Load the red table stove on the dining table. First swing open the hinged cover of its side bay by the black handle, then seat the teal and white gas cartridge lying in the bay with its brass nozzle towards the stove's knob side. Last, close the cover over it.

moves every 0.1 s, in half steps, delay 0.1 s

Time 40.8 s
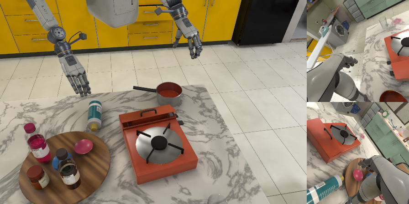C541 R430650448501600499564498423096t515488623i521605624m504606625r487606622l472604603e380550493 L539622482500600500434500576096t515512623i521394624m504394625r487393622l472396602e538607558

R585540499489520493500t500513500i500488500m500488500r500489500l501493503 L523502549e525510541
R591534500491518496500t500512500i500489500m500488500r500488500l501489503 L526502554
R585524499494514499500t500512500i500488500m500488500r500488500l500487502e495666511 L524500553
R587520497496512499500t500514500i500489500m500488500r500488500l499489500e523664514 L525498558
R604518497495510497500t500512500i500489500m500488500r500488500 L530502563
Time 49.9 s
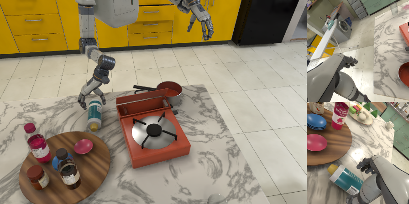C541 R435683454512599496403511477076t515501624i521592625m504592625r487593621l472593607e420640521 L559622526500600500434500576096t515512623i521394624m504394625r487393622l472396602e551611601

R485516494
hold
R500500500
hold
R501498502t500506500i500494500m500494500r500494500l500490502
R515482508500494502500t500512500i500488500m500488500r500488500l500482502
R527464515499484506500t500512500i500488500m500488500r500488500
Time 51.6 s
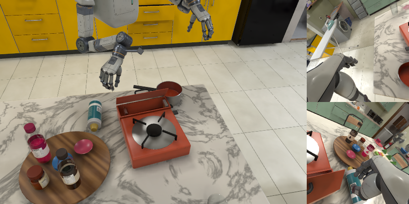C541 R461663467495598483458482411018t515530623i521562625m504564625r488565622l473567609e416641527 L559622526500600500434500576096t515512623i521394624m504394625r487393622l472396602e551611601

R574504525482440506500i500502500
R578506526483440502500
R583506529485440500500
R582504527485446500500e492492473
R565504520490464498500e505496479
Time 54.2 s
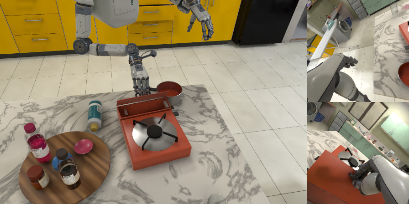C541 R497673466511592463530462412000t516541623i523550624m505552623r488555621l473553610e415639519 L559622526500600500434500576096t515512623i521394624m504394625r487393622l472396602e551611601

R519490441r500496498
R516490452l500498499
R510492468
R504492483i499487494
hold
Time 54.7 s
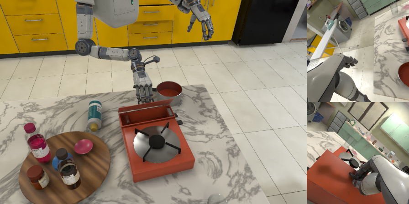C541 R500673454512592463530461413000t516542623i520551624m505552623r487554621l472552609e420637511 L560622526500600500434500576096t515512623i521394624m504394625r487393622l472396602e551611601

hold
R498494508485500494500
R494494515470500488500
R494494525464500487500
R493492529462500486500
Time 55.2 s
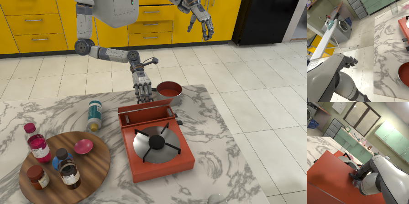C541 R500672454516585450528447420000t515542623i519552624m505552623r487554621l472553609e419637514 L560622525500600500434500576096t515512623i521394624m504394625r487393622l472396602e551611601

R493494529464502487500t504527487l502498499
R493496529464502489500e496504516
R493496529462500488500
R491498527464500487500
R495496519480500491500
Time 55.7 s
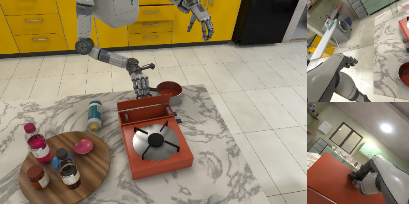C541 R498672461524561424521421443000t515542623i519552624m505552623r487554621l473553609e417639520 L560622525500600500434500576096t515512623i521394624m504394625r487393622l472396602e551611601

R500494508493500496500
R499494504t503527487m500495498r501496498l501499500
hold
Rt502520491i501489496m500497498r500497499
R501494504497506497500t501507497i500496498m500499499r500499500l500499499
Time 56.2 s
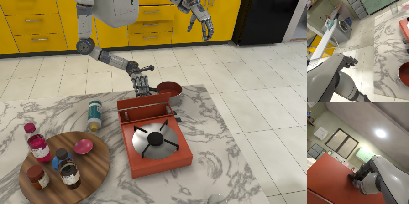C541 R498672462526555421519417448000t515542623i519552624m505552623r488554621l473554609e418640521 L560622525500600500434500576096t515512623i521394624m504394625r487393622l472396602e551611601

R502494509495510495500t500499500i499501500m500501500r500501500l500501500
R501494513497506495500t500498500i499503500m500503500r500503500l500502500
R497494512t500497500i499505500m500505500r500505500l500505500
R495500511
R497506514t501503498m500502500l500503500
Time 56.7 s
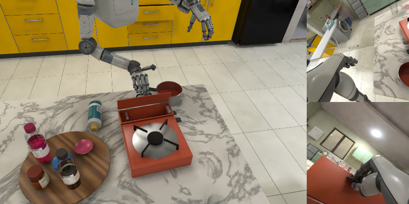C541 R498670464524552418514415449008t515534625i519556624m505556623r487558621l473557609e420640522 L559622526500600500434500576096t515512623i521394624m504394625r487393622l472396602e551611601

R496506517
R493504521t501503498
R492506525t500501500
R491508529
R493510529500500500500m501496498
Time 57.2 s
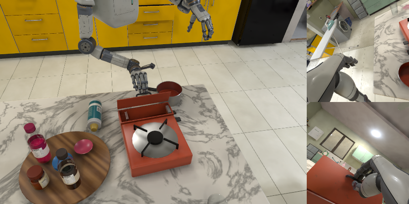C541 R496671469524552418514415450008t516537623i519559625m504561625r487560621l473558609e419640525 L559622526500600500434500576096t515512623i521394624m504394625r487393622l472396602e551611601

R494510525496500499500t500498500i501499500m500497499r500501500l500503500
R492510523496500499500t500497501i501502501m500502501l500505500
R493510519496500499500t500496501i502503501m499504502r500502500
hold
Ri501502500l500501500
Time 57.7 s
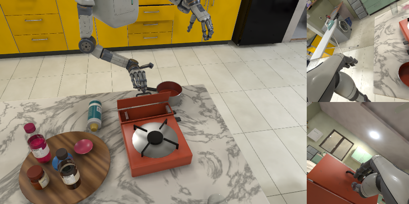C541 R495674475524550417514413452011t515534624i520560625m504560624r487561621l473563609e418641528 L559622526500600500434500576096t515512623i521394624m504394625r487393622l472396602e551611601

R500500500m500501500
hold
R498498500502498500500t500504500i500496500m500496500r500495500l500496500 L496500499t500495501i500505501m500506500r500506500l500504502
R484482492510492502500 L484508488496502499500t500489501i500512501m500512500r500512500l500509505
R465464485519484507500t500504500i500496500r500495500l500495500 L467518475493506496500t500488501i500514501m500512500r500512500
R454450478528476513500t500504500i500495500m500496500r500495500l500495500 L452526463491508494500t500487500i500511500m500512500r500512500l501506503
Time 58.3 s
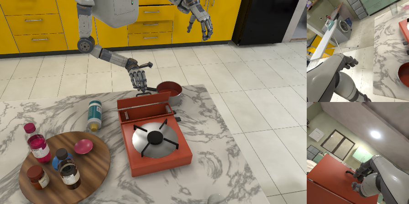C541 R493672475526553419515415450007t515536624i521558625m504558625r487558622l472561609e414640527 L558623524500600499435501576091t515506624i521401626m504400625r487400622l472400605e551612601

R450444471531472516500m500496500r500495500l500495500 L441530454487510493500t500488500i500511500m500512500r500512500l501509503
R457450458532468518500t500504500i500495500m500496500r500495500l500495500e402426424 L434536450485512492500t500488500i500511500m500512500r500512500l501510502
R465460444534464521500t500504500i500496500m500496500e420404400 L429540447485512492500t500488500i500511500m500512500r500512500l500512501
R473474434533462525500t500502500i500499500m500501500e445392391 L427540445485512492500t500489500i500512500m500512500r500512500l500512500
R483488430532464529500t501513495i499492497m500497499e472390398 L429538445485512492500t500490500i500512500m500512500r500512500l500512500
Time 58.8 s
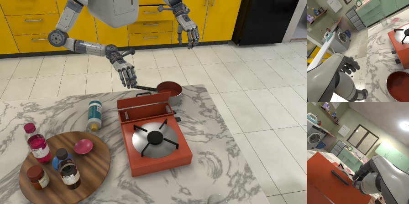C541 R481660465534577447544437436000t515540624i521552626m504552625r487551622l472553609e387623509 L542631512506599487443514581052t515487624i521420626m504419625r488419622l473416609e544620595

R486494433528468528500t503529486i498483492m501492496 L436536451485512492500t500491500i500512500m500512500r500512500l500512500
R488498441523474524500t504531484i498481492m501491496 L446530460487510493500t500491500i500506500m500505500r500505500l500505500
R488502448519476523500t503520491i497487495m500495498 L451528465489508495500t500497500i500504500m500505500r500504500l500505500
R489504452516478520500t501507497i496495498m499497499 L455526466491508496500t500496500r500502500l500503500e479514484
R492506457512480517500t501498500i498498499m499499500 L460522469493506496500t500497499i500503499m500502499l500503500
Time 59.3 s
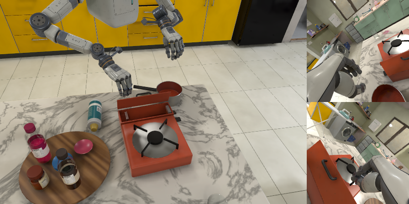C541 R478659449524594476575466443000t514549621i523549625m504551625r487551622l472553609e385599488 L525640498511596474453528583025t515474625i521434626m504434625r488433622l473430609e534628590

R494508459510480519500t501496501i500499500 L464518472491506496500t501489497i500506498m500503499
R496508460510480519500t501497500 L464520472491506496500t500499500i500500499m499500500
R497514462508478516500t501498500i500499500m500500501 L462522470493508496500i500498501m500499501
R499528463506476516500 L459524467491508496500i500497501
R500538461506474516500 L455526466489508495500
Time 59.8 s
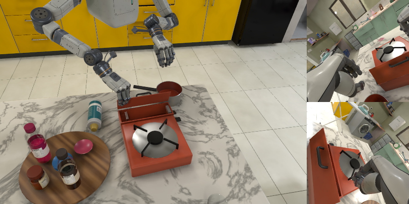C541 R476662438511599489589485456000t513545622i522551626m503550625r487551622l472553609e392592480 L514646490513593466460536584018t515469624i521437625m504436625r488435622l473433609e528631586

R501548465503470513500 L452528463489508495500
R504566474499466506500m500500499 L445532457489510493500e467510475
R504580483498466501500t500499500 L436536451487512493500e464508470
R503570488498480500500 L435536449485512492500e456508470
R500550492 L437536453485510492500e455506472
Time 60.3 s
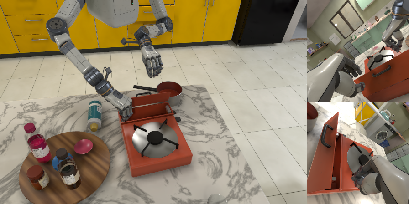C541 R476678430504600493598495483000t513545622i522550626m503551625r487551622l472553609e408602478 L500654478515588455469548582020t515471624i521436625m504435626r488435622l473433609e519635579

R499524496i501500500 L451526465489508495500
L468516478492506498500
L484508490
R498500500
hold
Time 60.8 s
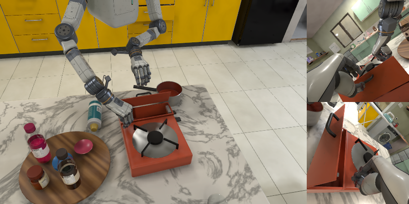C541 R476685429505600493599494485000t513544622i523550626m503551625r487551622l472553609e413607479 L488660469516583446477556580020t515471624i521436625m504435626r488435622l473433609e510635574

L502500500
hold
hold
L502500499
hold
L502500500
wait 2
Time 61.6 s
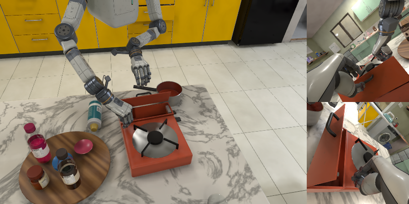C541 R476685429505600492599494485000t513544622i523550626m503551625r487551622l472553609e412607479 L489660469515583446477556580020t515471624i521436625m504435626r488435622l473433609e510635574

R500502500 L500502498
R500512500 L502514492
R501524502500500502500 L503526486t500495500i500505500m500506500r500505500l500505500
R502524500 L504532483
R500518500 L505532481t500495500i500505500m500506499r500505500l500505500e499492479
R500514500 L504530483t500496500i500505500m500506499r500505500l500505500e509486473
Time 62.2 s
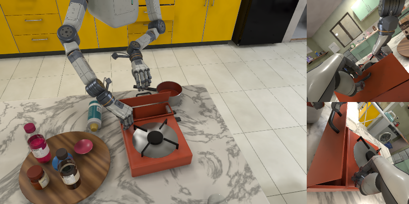C541 R476688429504600492599495485000t513544622i523550626m503551625r487551622l472553609e415609480 L489665466515583446477556580013t515468624i521440625m504440626r488439622l472437609e509635573

R500514500 L504526484500500498500t500496500i500505500m500505500r500505500l500505500e508486475
Ri500502501 L502518490t500496500i500499500m500499500r500506500l500505500e503492486
Rt501499500 L502516499i500499500r500506500l500505500
Lt500496499i500505499m500503499r500501499l500505500
Rm500499500 L501510502500500500500t501491497i500508498m500504499r501504498
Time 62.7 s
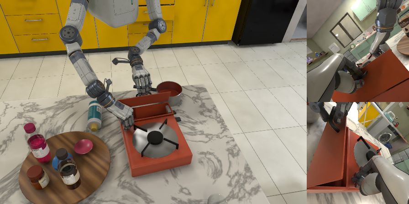C541 R477689429505600492599494485000t512543622i523547625m503551625r487551622l472553609e417610480 L490669463516582446478557579006t515463625i521442626m504442625r487444623l472444609e510633568

Ri501504501 L500510508490500498500t501487495i499509497m500505499r501505498e502504509
Rt501500500m501499500 L498512516477500494500m500504498r501504499e500510518
R494514500 L496514524469498492500t501487496i499510497m500506498l500501500e494514523
Rt500499500 L495514528469500492500t501488496
L495512519481500495500r500505498
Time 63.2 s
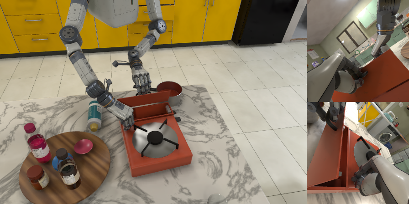C541 R477689429505600492599494485000t513543622i523548625m504551625r487551622l472553609e417610480 L489670465520572433480570569003t515461624i521443626m504443626r488443622l472448609e510634570

hold
hold
hold
L499514514486500497500t502482493i499513495m501507497r501505498
L496518526471500493500t502480491i499514494m501508496r501506498
